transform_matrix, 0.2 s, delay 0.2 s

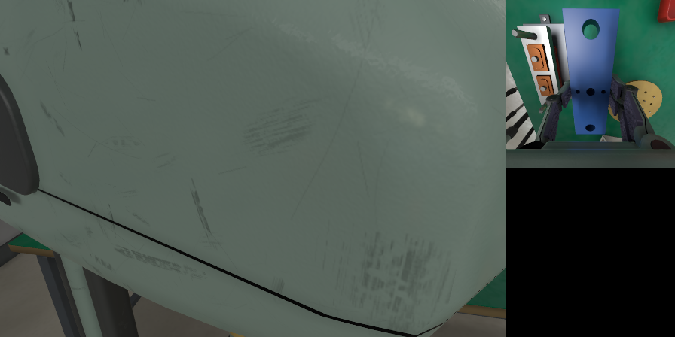R 384 637 155, 0 0 -100, 94 35 -1, 58. Base. Camera -267 -175 552, 75 54 -38, 56 -82 -5
matrix: -0.345 0.939 -0.005 0.384 0.939 0.345 -0.003 0.637 -0.001 -0.005 -1.000 0.155; gripper: 0.058
base: 0.000 0.000 0.000

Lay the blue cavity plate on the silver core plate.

matrix: -0.345 0.938 -0.005 0.370 0.938 0.345 -0.002 0.632 0.000 -0.005 -1.000 0.157; gripper: 0.048
